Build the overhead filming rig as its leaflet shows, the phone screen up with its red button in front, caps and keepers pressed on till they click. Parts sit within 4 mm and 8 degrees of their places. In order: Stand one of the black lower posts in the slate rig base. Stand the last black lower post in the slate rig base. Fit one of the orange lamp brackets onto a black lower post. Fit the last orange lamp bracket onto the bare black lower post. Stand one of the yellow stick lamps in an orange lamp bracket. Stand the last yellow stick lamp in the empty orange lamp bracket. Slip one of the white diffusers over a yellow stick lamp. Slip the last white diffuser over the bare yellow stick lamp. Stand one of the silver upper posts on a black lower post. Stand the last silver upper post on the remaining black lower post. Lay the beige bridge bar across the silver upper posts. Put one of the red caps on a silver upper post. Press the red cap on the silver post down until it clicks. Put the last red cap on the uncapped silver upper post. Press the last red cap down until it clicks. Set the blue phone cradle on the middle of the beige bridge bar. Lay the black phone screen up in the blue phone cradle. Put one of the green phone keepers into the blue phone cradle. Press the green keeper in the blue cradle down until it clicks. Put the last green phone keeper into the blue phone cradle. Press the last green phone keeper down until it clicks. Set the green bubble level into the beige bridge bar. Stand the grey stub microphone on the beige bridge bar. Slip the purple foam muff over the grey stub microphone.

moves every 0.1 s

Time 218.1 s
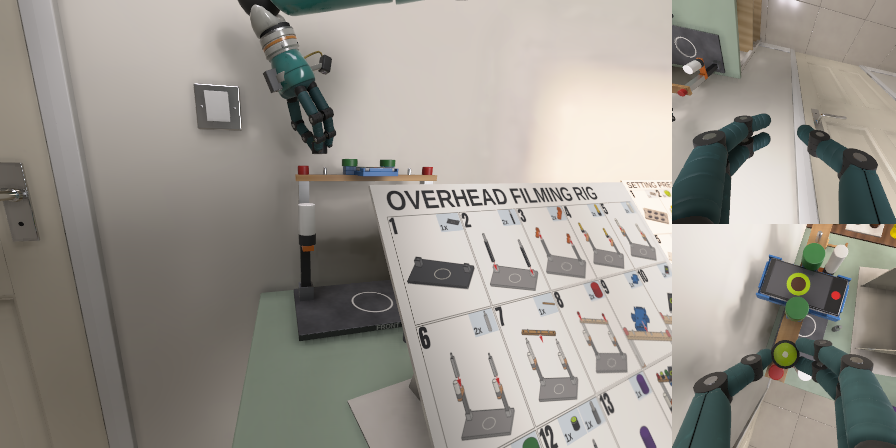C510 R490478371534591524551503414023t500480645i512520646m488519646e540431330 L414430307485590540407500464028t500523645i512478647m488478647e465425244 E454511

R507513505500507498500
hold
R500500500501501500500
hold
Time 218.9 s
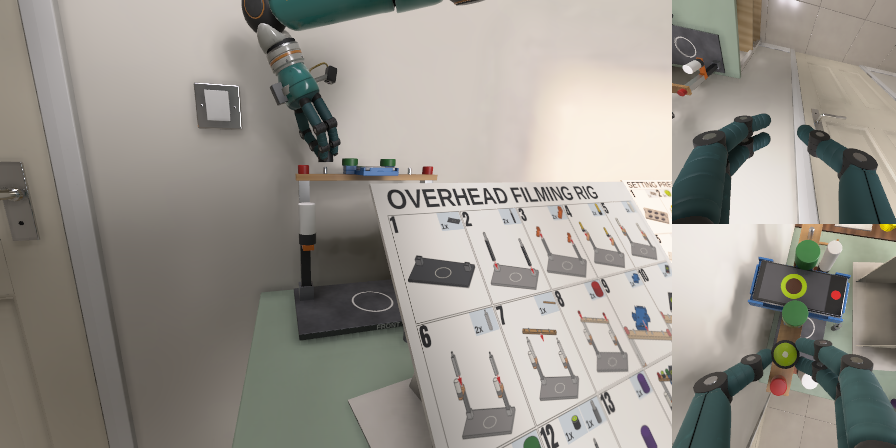C510 R492481372535591521545504411023t500480645i512520646m488519646e540432331 L414430307485590540407500464028t500523645i512478647m488478647e465425244 E454511

R500503499500500506500
R500504500500500505500
R500505500
R500506500
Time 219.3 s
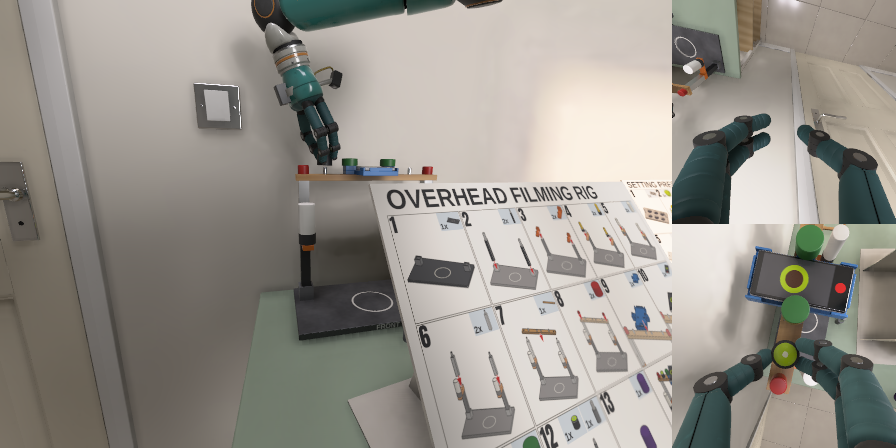C510 R492483372529593521545506411023t500480645i512520646m488519646e544432331 L414430307485590540407500464028t500523645i512478647m488478647e465425244 E454511

R500506500
R500506501
R500506501
R500505500
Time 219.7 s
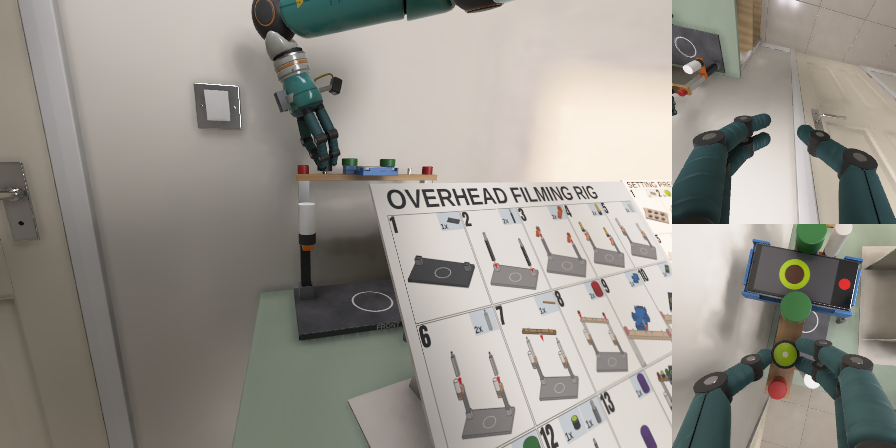C510 R492485372529593521545506411023t500480645i512520646m488519646e544433332 L414430307485590540407500464028t500523645i512478647m488478647e465425244 E454511

R500505500
R500505500
hold
Rt500509497
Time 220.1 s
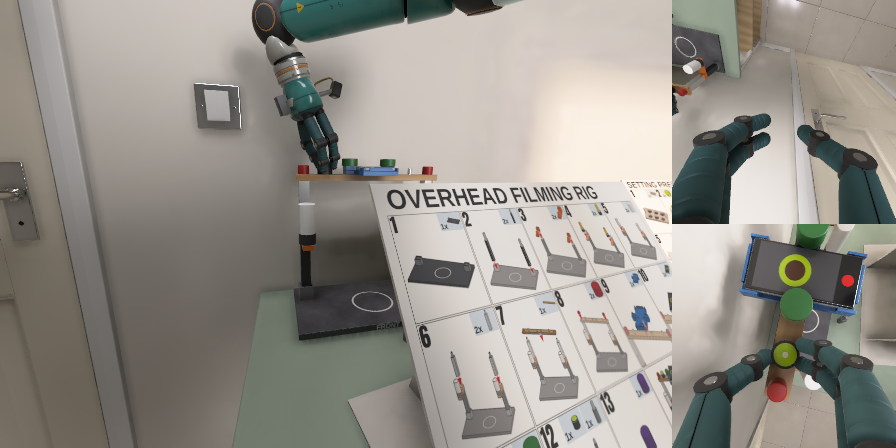C510 R492487372529593521545506411022t500480645i512520646m488519646e544434332 L414430307485590540407500464028t500523645i512478647m488478647e465425244 E454511

Rt500510496i500492498m500494498
Rt500511496i500491498m500493498
R500501500t500505498i500495499m500496499
Rt500499500i500499500m500500501
R500500500t500498500i500501500m500502500
Rt500497500i500503500m500503500
Rt500497500i500504500m500504500
Rt500494500i500506500m500506500
Rm500505500
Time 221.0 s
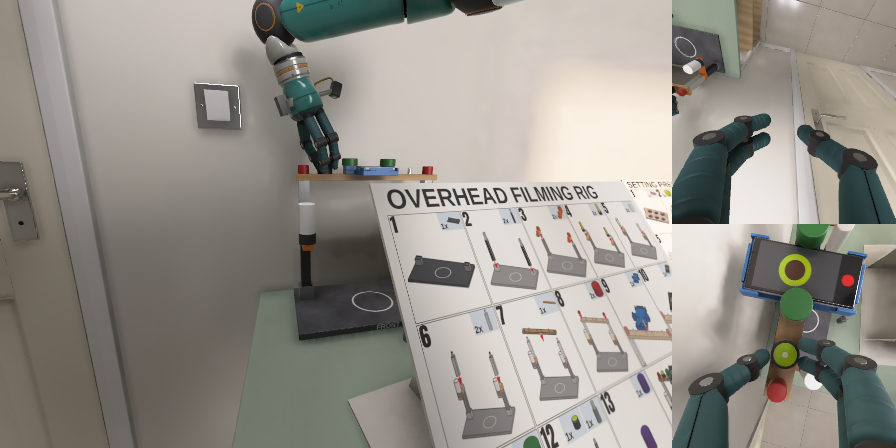C510 R492487372529593521545506411032t500475645i512525647m488523646e544434332 L414430307485590540407500464028t500523645i512478647m488478647e465425244 E454511

Ri500503500m500504500
hold
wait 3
R500499500
hold
